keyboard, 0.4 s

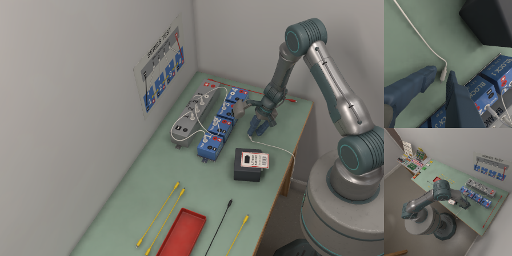R 172 1407 1200, -37 93 -8, -91 -38 -18, 26. Camera 1447, -5 75 66, 100 7 0

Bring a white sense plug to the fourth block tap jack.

> a6 f18 s2 x8
